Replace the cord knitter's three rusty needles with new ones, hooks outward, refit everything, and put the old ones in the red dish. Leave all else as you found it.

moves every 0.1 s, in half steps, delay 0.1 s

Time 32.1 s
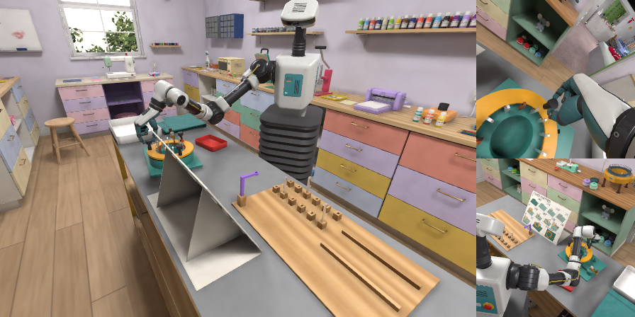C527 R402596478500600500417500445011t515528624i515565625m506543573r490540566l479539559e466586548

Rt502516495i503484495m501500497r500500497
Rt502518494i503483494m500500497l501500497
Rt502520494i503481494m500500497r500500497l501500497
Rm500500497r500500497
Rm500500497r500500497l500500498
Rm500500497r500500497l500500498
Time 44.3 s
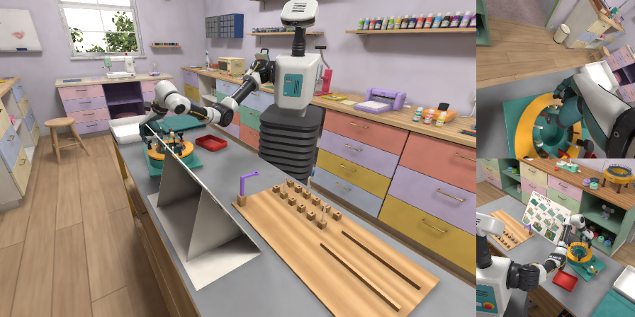C527 R411595471508600497406509532026t515517624i517572625m506543574r490540566l479539559e480580519

R518498544500514500500i498504501
R488498546500514500500i498506501
R470496528500516500500i499504500
R468496502500516500500
R474496484500516500500i500501500
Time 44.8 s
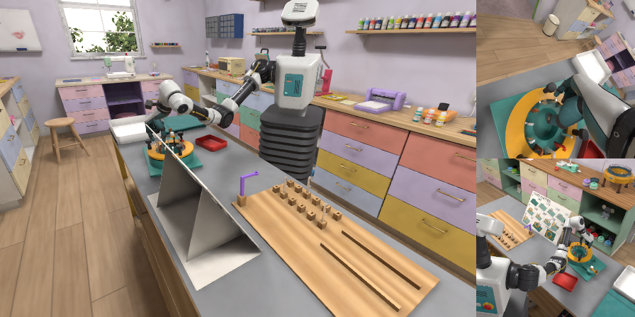C527 R410595479508600496411509546027t515517624i515575625m506543574r490540566l479539559e477580522

R480494478500514500500
R480496486502510504500t501504500i502496500
R474498502506504514500t501510499i503487499m500500498r500500499l500500499
R476498512508500514500t501516497i503480497m500500497r500500497l501500497
Rt501519495i502480495m500500497
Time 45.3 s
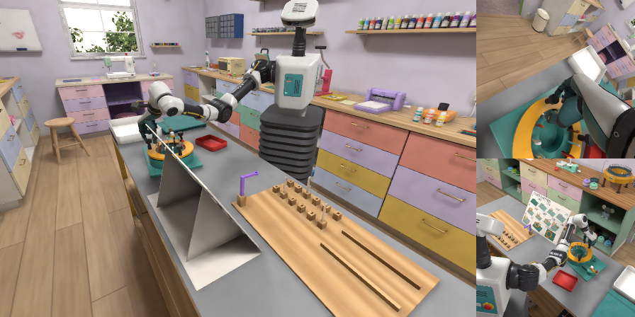C527 R402596477502600499416503554019t516523624i516572625m506543573r490540565l478539559e477575518

R500494504500500504500t501516496i502484496m500500497r500500497
Rt501515496i502485496m500500497r500500497l500500498
R504494502500486502500t501515496m500500497l500500498
R502494502500460500500t501517495i501484495m500500497r500500497l500501498
R502494504500432500500i502483495m500500497r500500497l501501498
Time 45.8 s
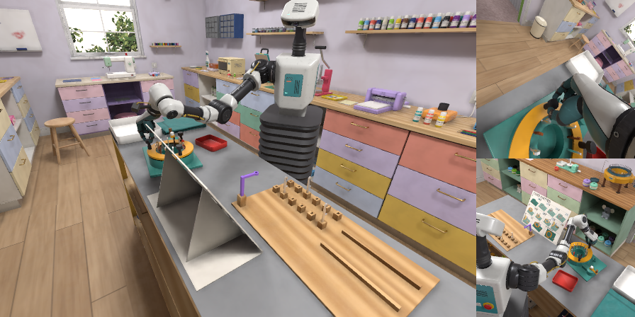C527 R402595478500600500412500547009t516530623i516565624m507543568r490540561l479539555e476578521

R502494504500408500500t501517495m500500497l500501498
R502494504500394500500m500500497r500501498l500501498
R502492504500390500500
R502492502498388500500
R502492502498388500500t499518494m500501499r499501499l500501499
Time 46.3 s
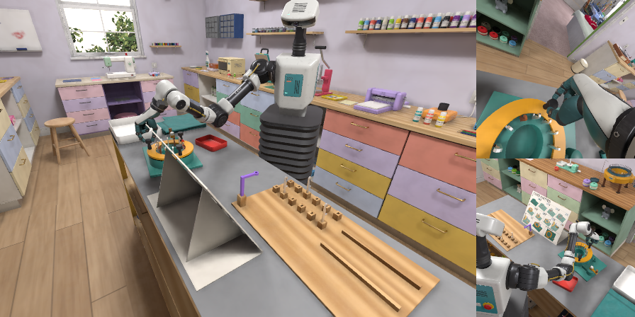C527 R402595478501600501412501453009t517529623i516564625m507543564r491541557l479541552e467586545

R502492502498390500500
R500492502498394500500
R500492502498400500500m500501499r500501499
R500492502496406500500
R498492502498410500500
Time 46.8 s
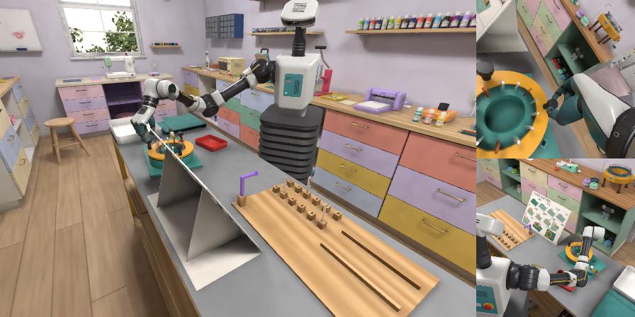C527 R402595478500600501478501402010t517529623i516564625m507545563r490542556l478542551e457575554

R498492502498418500500
R500492502498430500500
R502492502498454500500
Rt497518495i502483494r500501500
R502492502500496500500
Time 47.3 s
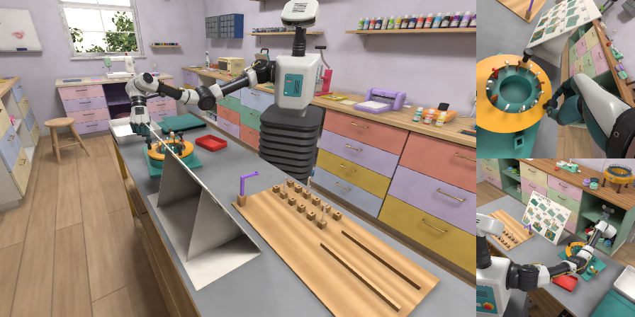C527 R402595478500600500536500407010t518530623i517564625m507545562r490542556l478542551e456564540

hold
R500492500
hold
hold
R502490500t496518494
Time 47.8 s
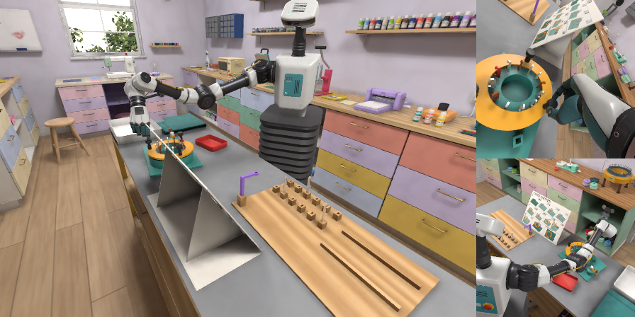C527 R402595478500600500537500407010t518530624i517564625m507545562r490543556l478542551e456563540

R502488500
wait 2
Rt498509497i501491497
Rt501500500i500500501
Rt500498500i500502500
Rt500496500i500504500
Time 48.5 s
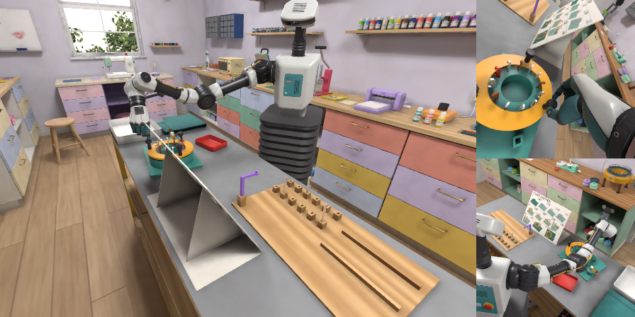C527 R401594478500600500537500407013t519527624i517566626m507545562r490543556l478542551e456563540

Ri500504500
Rt499497500i500503500
Rt498497500i499502500m500499505r500500503l500500502
Rt498497500i499502500m500499506r500500504l501498505
R504498504500512500500t498498500i499502500m500500506r500499504l500499503
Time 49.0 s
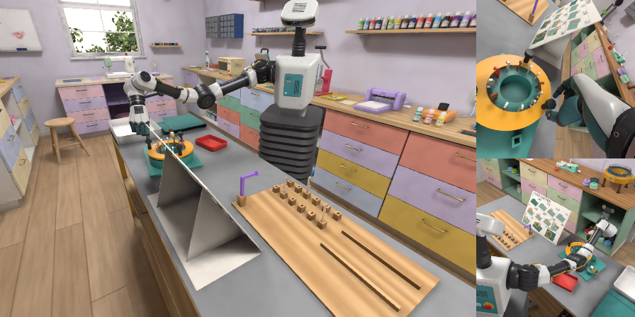C527 R401594478500600500537500407019t517523624i516570625m507544566r490543559l478542553e456562539

R502504504500536500500m500500506r500497504l501498505
R502506504500560500500i499501500m500500505r500497504l500499504
R504502502500576500500m500499505r500499504l501498503
R506496502500586500500m500500502r500500502l500500502
R506496500498592500500t499500500m500500501r500500502l500500501
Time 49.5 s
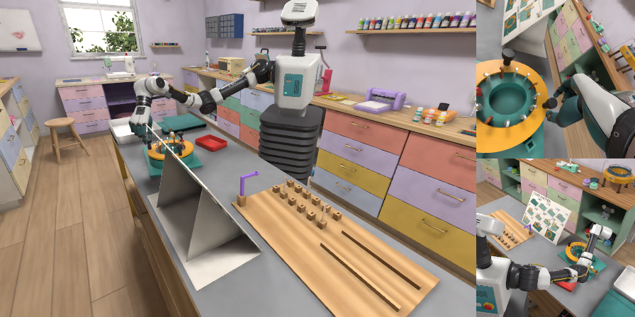C527 R401595479500600500482500402021t516522624i515572625m507544574r490540564l479539559e457575554

R504496498498596500500
R504498498500596500500
R504496500500596500500
R504496500500596500500
R502496502502594500500
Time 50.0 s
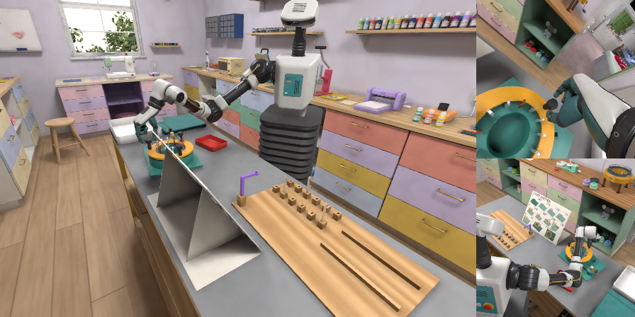C527 R401595478500600499413499450021t515522624i515572625m507544574r490540566l478539559e466586547

R502498502502596498500
R504498500502590498500
R506496500502574500500
R506496500502550500500t500504500i500496500
R504496500502526500500
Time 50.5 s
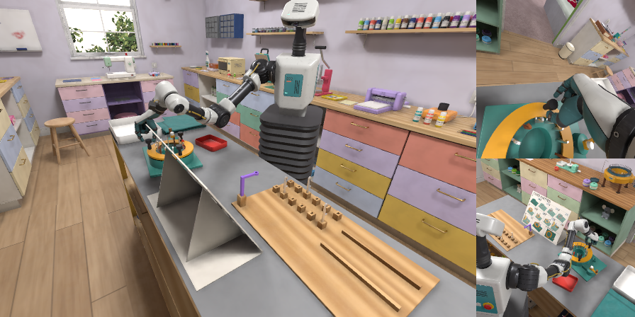C527 R401595478500600499402500521018t515524624i515570625m507544574r490540566l478539559e475583528

Rt500504500i500495500
Rt500504500i500495500
Ri500495500
Rt500504500
Rt501505499i501495499
Rt501510497i502489496m500500497r500500497l501500497
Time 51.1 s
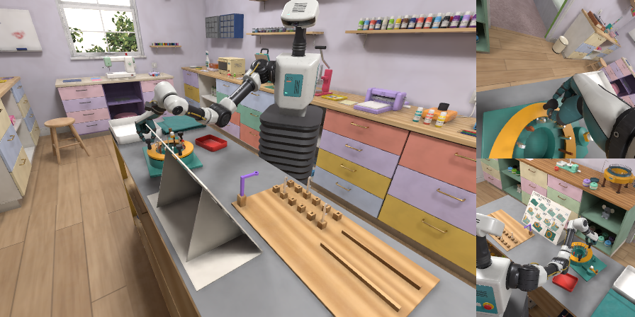C527 R401595478500600500402500522011t515528624i516564625m507544572r490540564l479539558e475582526

Rt501514496i502485495
Rt501514496m500500497r500500497
R502496502500488500500t501515496i502485496m500500497r500500497l501500498
R502494502500462500500m500500497l500500498
R502494502500434500500t501516495i503484495m500500497r500500497l500500498
R502494504500410500500m500500497r500500497l500500498
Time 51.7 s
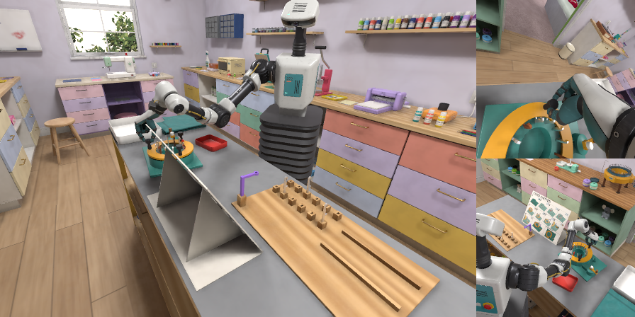C527 R401595478500600500401500488010t516529624i516563625m507544568r491540560l479539555e473585533

R502492504500396500500t501519494i503482494m500500497l500501498
R502492502498390500500t501521494i503481493m500500497r500501498l500501498
R502492502498392500500m500500497l500501498
R502490502498396500500m500501498r499501499
R502492502498400500500t500520493m500501498r499501499l500501499
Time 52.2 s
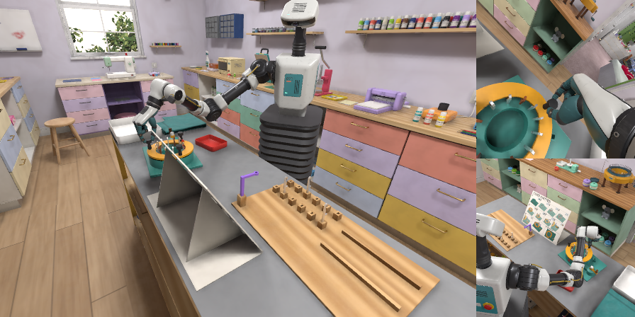C527 R402595478500600501446501416010t516529624i516564625m507544564r490541557l479541552e460580555

R502492502498404500500
R500492502498406500500
R500492502498416500500r500502499
R500492502498428500500
R504494500498454498500
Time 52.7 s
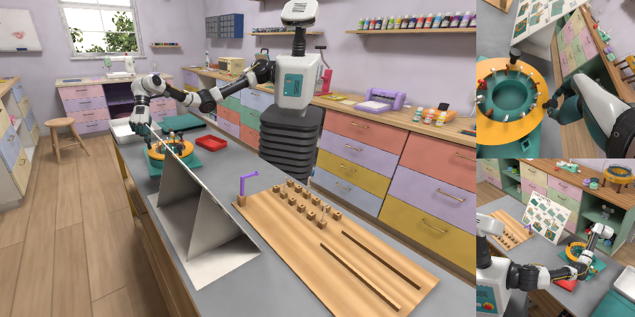C527 R401595478500600500522500402010t515529624i516564625m507545562r490543556l478541551e456568545

R506494502500482500500
hold
hold
hold
Rt503519494i502480493
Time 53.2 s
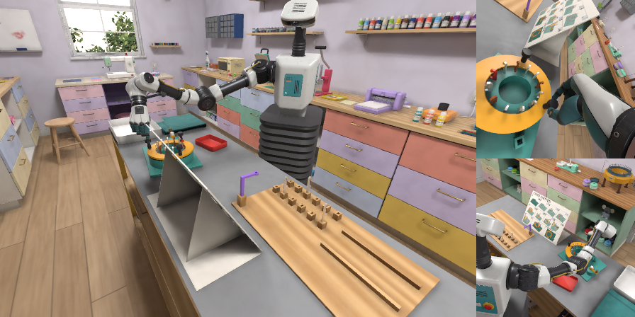C527 R401595478500600500530500405010t515529624i516564625m507545562r490543556l478541551e456565543

R504490500500502500500
R504480502500506500500
R504472502500516500500
R502466504500536500500
R502464502500548500500
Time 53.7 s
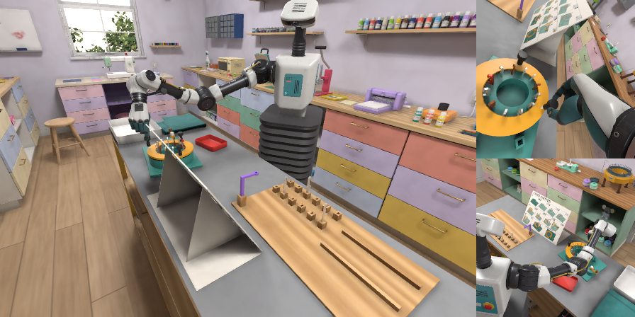C527 R401589478500600500512500401010t516529624i515564625m507545562r490543556l478541551e455567546

R504466502498544500500
R506474500498532500500
R504486502500518500500
hold
hold
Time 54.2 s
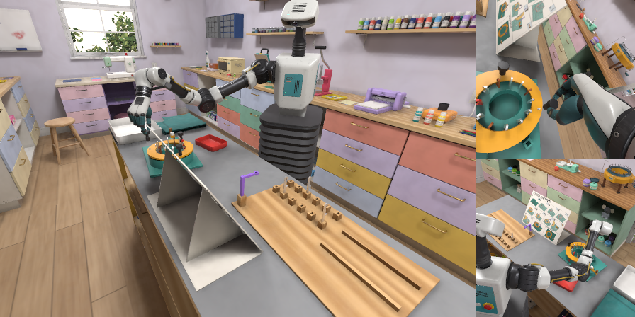C527 R401586478500600500492500400010t516529624i515564625m507545562r490543556l478541551e455570551

hold
B499501497
B497503488
R504494502 B494507472
B491511456
B488515443
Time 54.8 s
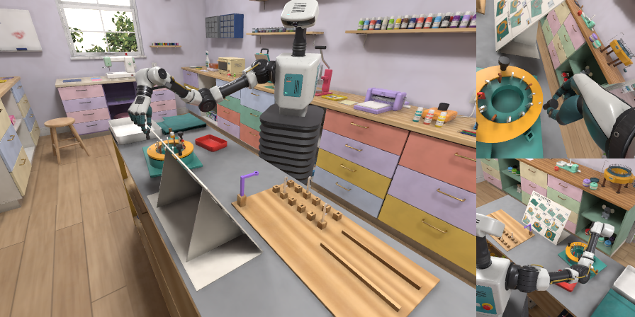C527 R399586489500600500486500401010t516529624i515564625m507545562r490543556l478541551e458570561

B487518435
B486519431
B486519431
B487517434
B489514444
